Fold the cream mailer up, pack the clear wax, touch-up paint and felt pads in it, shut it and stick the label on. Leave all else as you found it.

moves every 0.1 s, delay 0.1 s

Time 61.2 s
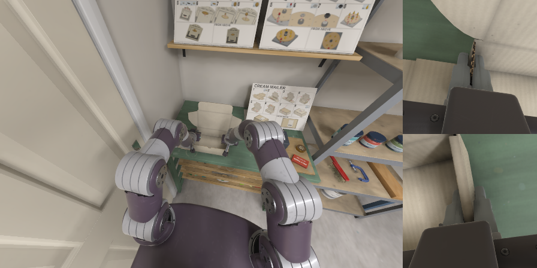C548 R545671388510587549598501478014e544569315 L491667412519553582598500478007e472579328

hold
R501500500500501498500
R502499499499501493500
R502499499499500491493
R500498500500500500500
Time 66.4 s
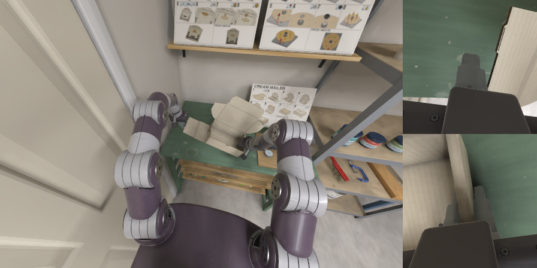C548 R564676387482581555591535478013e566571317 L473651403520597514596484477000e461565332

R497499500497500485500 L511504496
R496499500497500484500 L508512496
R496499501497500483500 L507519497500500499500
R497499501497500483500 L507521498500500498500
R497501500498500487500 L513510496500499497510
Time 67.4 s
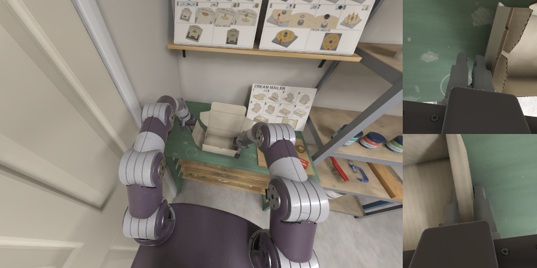C548 R562676386511588547597500477013e554572315 L486654400527596511594476477010e465567333

hold
hold
hold
L504497499501499496506
L508495500503499492512
L510494500504499491500
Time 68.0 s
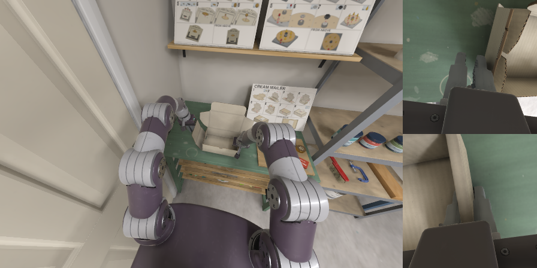C548 R562676386511588547597500477013e554572315 L487654400531594513593472478022e465566332

L512494500503499491523
L516497496500499488500
L521499494498500485527
L521504494497500485500
L519510495497500486508
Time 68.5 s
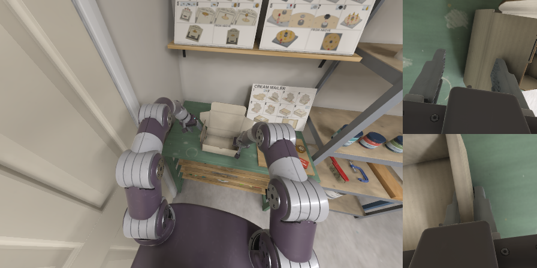C548 R562676386511588547597500477013e554572315 L495653399550585514586453478072e463568333

L514517496498500491500
L511519496499500497487
L514513495
L518505494500500501480
L521499493501500502500
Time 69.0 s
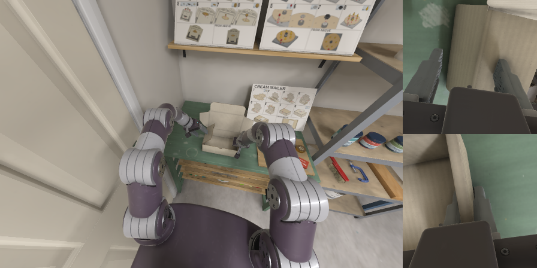C548 R562676386511588547597500477013e554572315 L503659398559580512580444480057e465573334

L522499493501500505500
L515505495503500510500
L506511498505500514493
L501513500507499516500
L498513502508498516493
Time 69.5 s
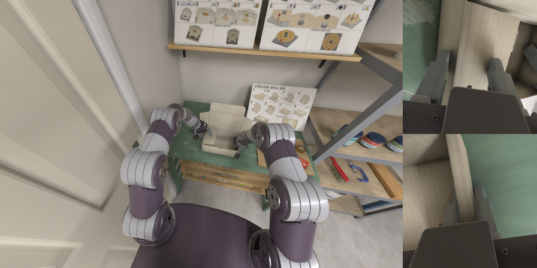C548 R562676387511588547597500477013e554572315 L509662396546587517588458478051e473570332

L497512503509498516500
L497511503510499516492
R501503503 L496510504511499515500
L496509505511499514500
L496509506510499513500
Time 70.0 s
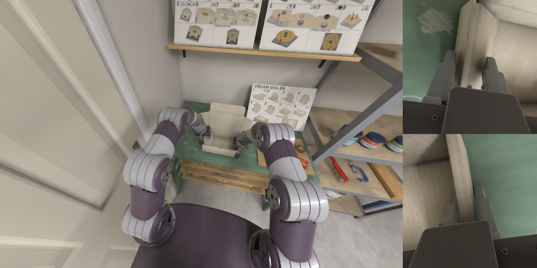C548 R562676387512588547597500477013e554572316 L508668398520592534596487476036e481568330

L496508508509500512500
L496508509508500512500
L496507509508500511492
L496505506505500505500
L495504505502499498488
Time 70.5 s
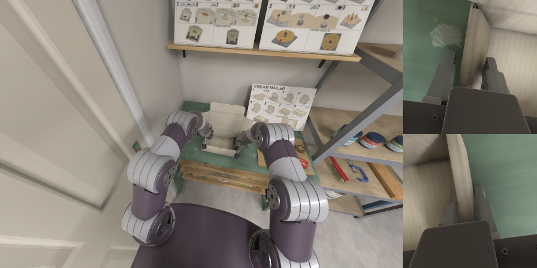C548 R562676387512587547597500476013e553573316 L507671402504588547596509475032e485573329

R502500502 L496503505501499494500
R502497503502499500522 L498503505501499495490
R502496503 L498502505501499498490
L498502503501499500492
L498502503501500501492
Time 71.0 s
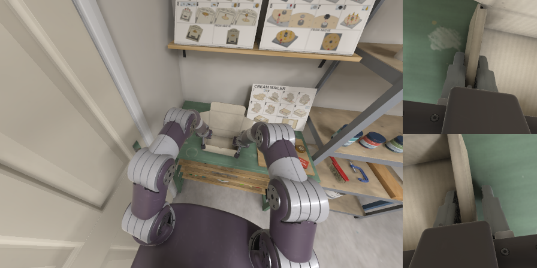C548 R562675387512587548597500476035e554572315 L507670402513587548597499476014e483570330

L498502503501500501493
L498502502501500501493
L498502502500500501493
hold
hold
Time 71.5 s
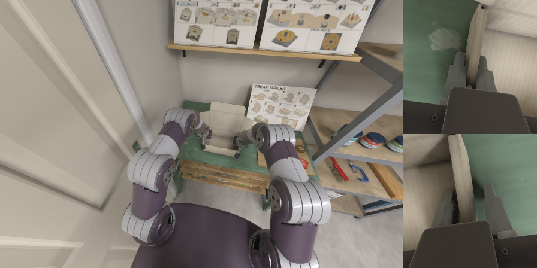C548 R562675387512587549597500477035e554572315 L507671402513587548597499475013e483570330

L499502500500499501500
R500497499500500500505 L499503500500499500509
R500485499 L499508500
R500474499 L499513499
R500480499 L499515499500500500509
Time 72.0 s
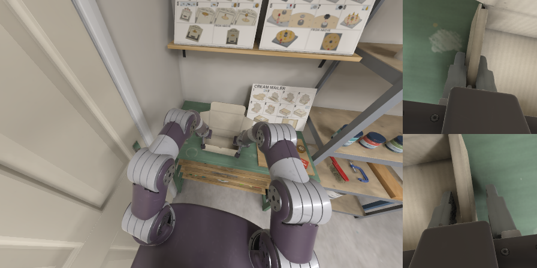C548 R562671387512587549597500477040e554567314 L507671403513586549597500475014e483572330

L498515499
L498511500
L499507500
hold
hold
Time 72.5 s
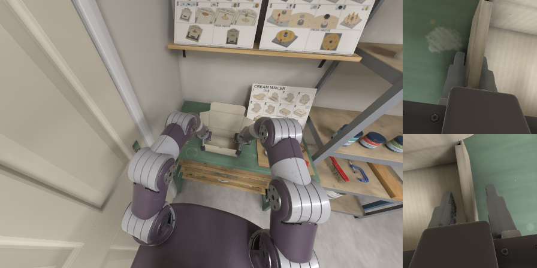C548 R562668387512587549597500477040e554565314 L507675403513587549597500475014e483574331

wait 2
L498505500
hold
R500500500
hold
R500499500
hold
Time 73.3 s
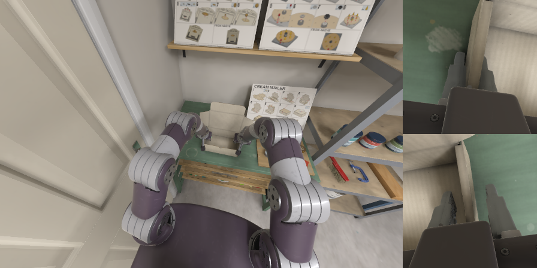C548 R562668387512587549597500477040e554565314 L507675402513587548597500475014e483574331

R500497499 L499505500500499500490
R500485499 L498502500
R500472500 L500499502
R500466499 L510498508
R502466496500500499504 L523498516
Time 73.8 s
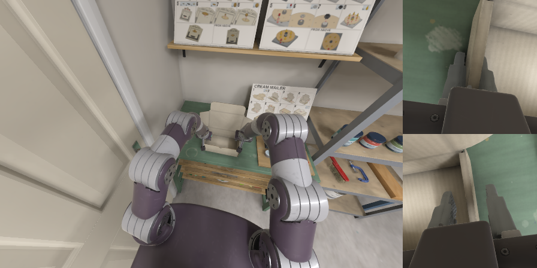C548 R563658387511587549597500477040e554558311 L509675403512587548597500476014e484575331

R515472479496502499500 L529499519
R528479461492504499508 L530499519
R534483452490505500500 L530499517501500500500
R535484451490505501500 L527499516501500500527
R535483451491506502500 L517498510
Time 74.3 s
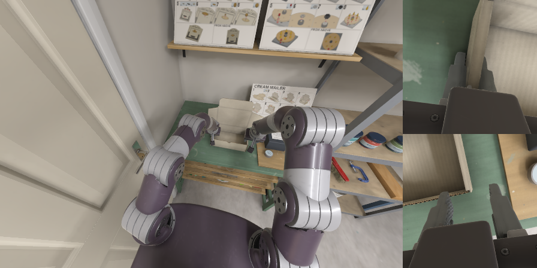C548 R576647369514592537596497471048e559545299 L524675413511587548597500477019e492584336

R534483451491507503500 L506498504
R533483450491507505500
R530484454493507505503
R519490471496505503500
R507496488 L499495499
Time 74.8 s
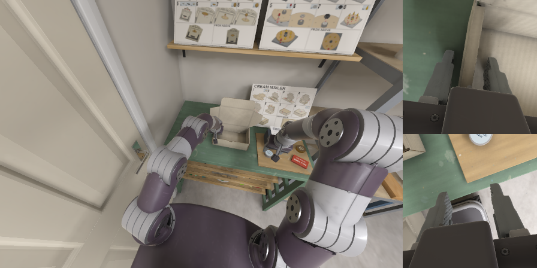C548 R591639347510596525592501461051e565537285 L525675415512587548597500476040e493585336

R501499497498501500500 L499478500
L499459499500500500506
L497445497499503500500
L492443492497506500505
R499499499 L477456481497506499500
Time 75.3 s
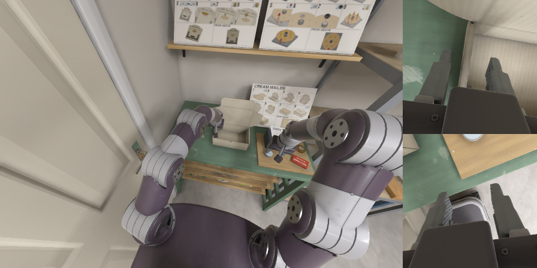C548 R591639346510597524592500460051e566537284 L524654413514587547596500472051e489570332

L461472471497504499506
L452484465
L450489464498501499503
L449491463499500499500
L449492464500499500500
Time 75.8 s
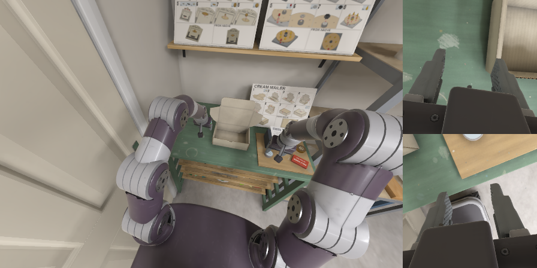C548 R591639346510597523592500460051e566537285 L501645396518588544595497469060e475552318

L449492463500497501500
L448492463501496501500
L447492463502495501500
L451493466502495502500
L468496478501496502500
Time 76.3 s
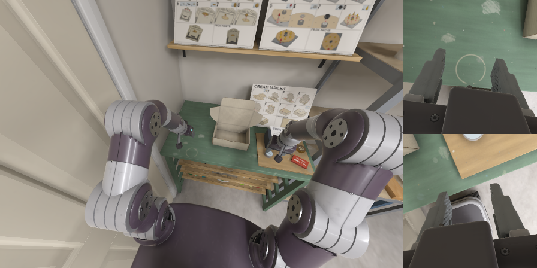C548 R591639346510597523592500460051e566537285 L475640378514586549597499475060e463544300

hold
hold
hold
hold
hold
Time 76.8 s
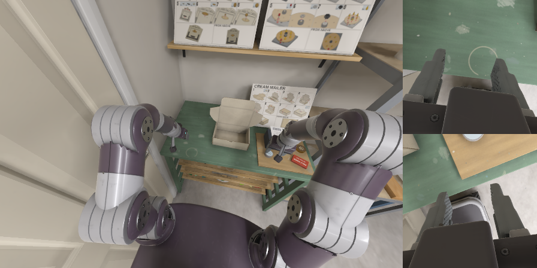C548 R591639346510597523592500460051e566537285 L472641376512586549597500477060e462543298

R499498498 L498499497
R500498498 L498499497
R500499498
hold
hold
hold
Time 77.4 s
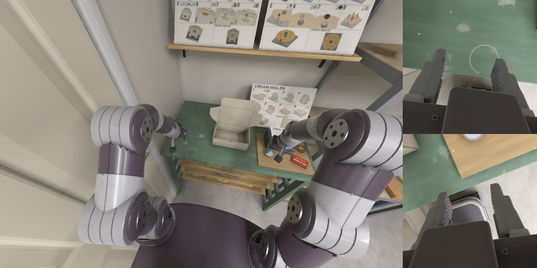C548 R591639346510597524592500460051e566537285 L471640376512586549597500477060e462543297

B503498500
B513492500
B526484500
B535477500
B536476500
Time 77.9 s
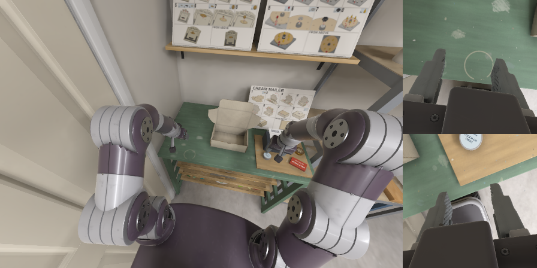C548 R592638347511597524592500460051e567537286 L472640376512586549597500477060e463543299

B530481500
L498498497500500500500 B517489500
hold
hold
hold
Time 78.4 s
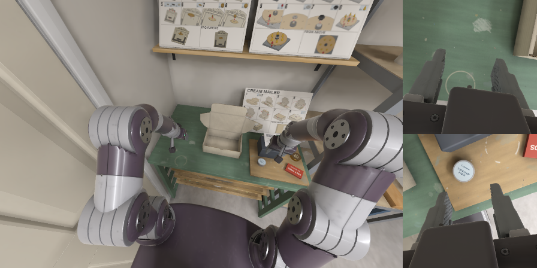C548 R591638345510597524592500460051e566536284 L471640375512586549597500477060e462543297

hold
hold
hold
L499499498
hold
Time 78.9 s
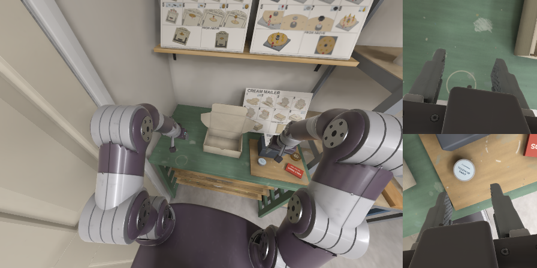C548 R591639346510597523592500460051e566537284 L471640375512587549597500477060e461543297

hold
R500503501500500500516
R499518511498502501500
R498535519497504501517
R498547517497506501500
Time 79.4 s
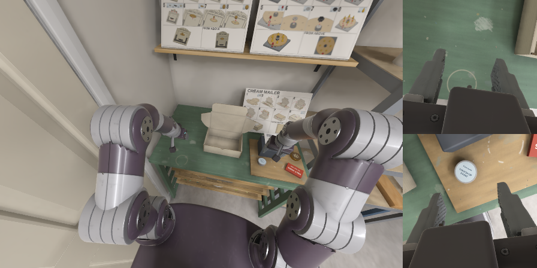C548 R591646350510597521590500457073e568542293 L471640376512587549597500477060e462543298

R498547509498505501500
R499530502500503501500
hold
hold
hold
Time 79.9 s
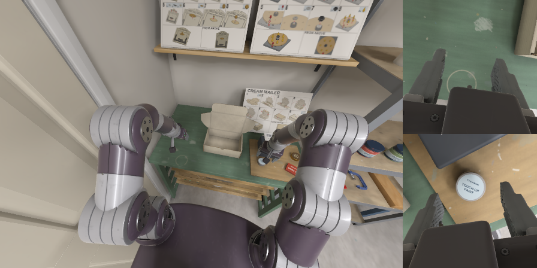C548 R591659353510598518588500453073e570549301 L471640375512587549597500477060e462543297

hold
hold
R500500501
R500500501
hold
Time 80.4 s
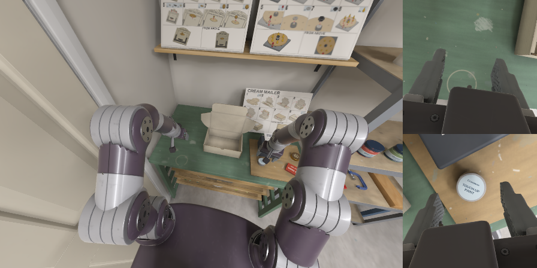C548 R591660353510598519588500453073e570550301 L471640375512587549597500477060e462543297

hold
R500512499
R500525499
R500530499
R500527498
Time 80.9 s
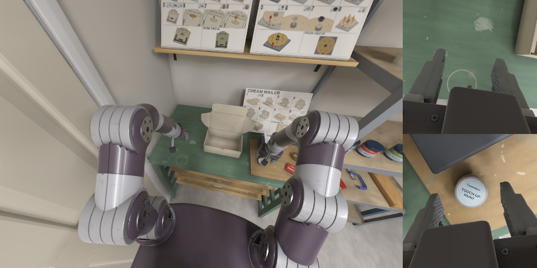C548 R591668353510598518588500453073e572555306 L471640376512587549597500477060e462543297

R500519498
R499511498
R499504499
hold
hold
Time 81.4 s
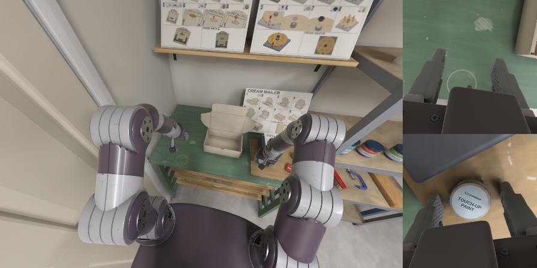C548 R591674353510598518588500453073e573559309 L471640375512587549597500477060e462543297

R500499499500500500462
hold
hold
hold
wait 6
R500471499
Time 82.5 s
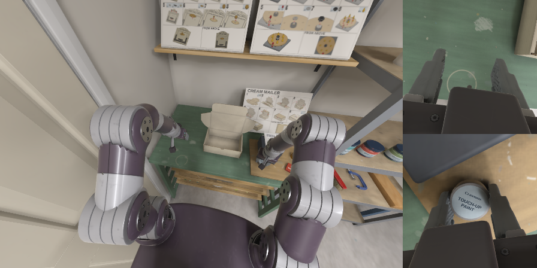C548 R591674353510598518588500453046e573559309 L471640375512587549597500477060e462543297

R499444500
R494435504
R486442512499498500500
R471463527499494500500
R459486540499490500500
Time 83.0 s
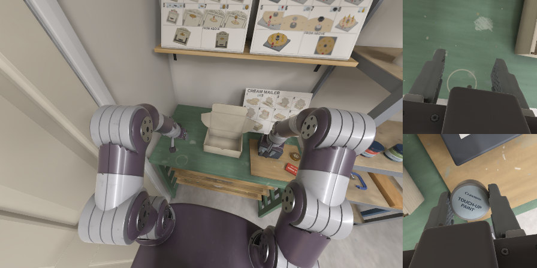C548 R585647359510598519590500456046e565545299 L471640376512587549597500477060e462543298

R452499546500489500500
R451502547501490501500
R450503545501490501500
R449505544501491501500
R447511539501493501500
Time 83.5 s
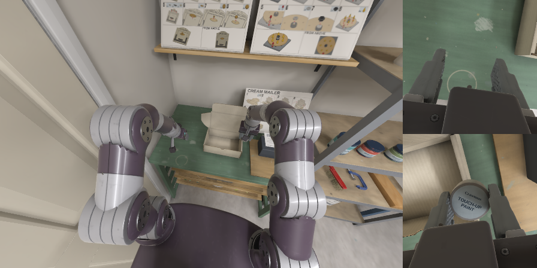C548 R559649383506598519596499473046e554558313 L471640375511587549597500477060e462543297

R450516533502496501500
R468511519
R487504506501499500500
hold
hold
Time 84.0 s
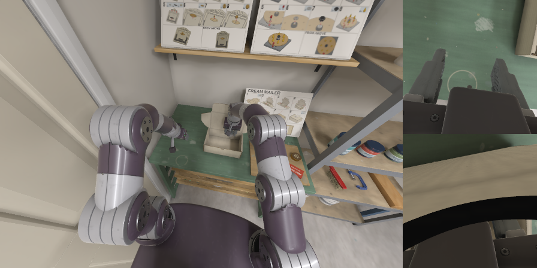C548 R545653393505598520597499477046e547567319 L471640375512587549597500477060e462543297

hold
hold
R501521500
R502541501
R502548500
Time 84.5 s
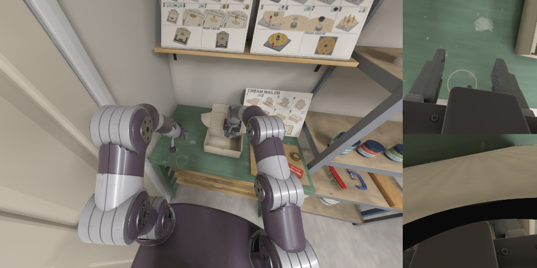C548 R546662393505598519597499477046e547572321 L471640375512587549597500477060e462543297

R501542500
R501530499
R500517498
R500508498
R500505498500500500513
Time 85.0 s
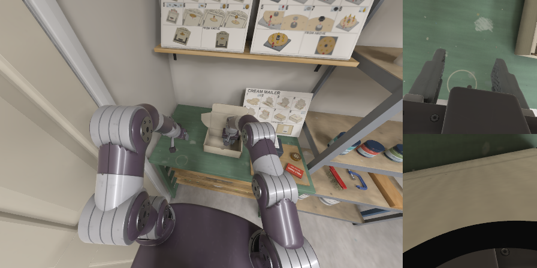C548 R546676393505598520597499477046e547580325 L471640375512587549597500477060e462543297

hold
hold
hold
hold
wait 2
R501469500
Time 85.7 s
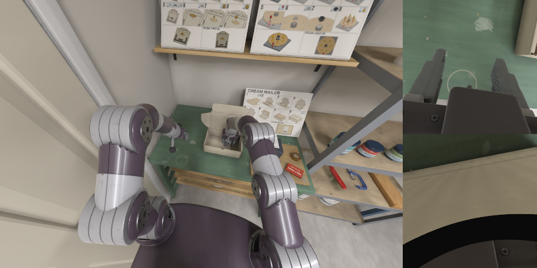C548 R546677393505598520597499477059e547581325 L471640375512587549597500477060e462543297

R502440499500498500500
R507430494498488500500
R517439487495478499500
R536460477494475498500
R553482467494475499506
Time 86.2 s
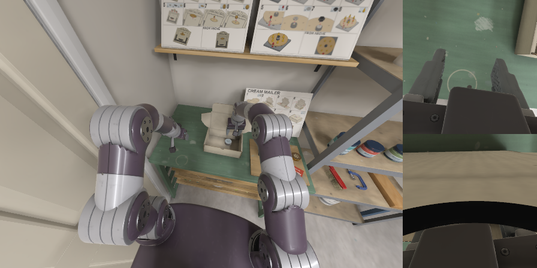C548 R554648388502599517600498502059e552563316 L471640375512587549597500477060e462543297

R561495461495476500500
R562498460496477501506
R562499461497478501500
R562499461498478502504
R562499461499479502500
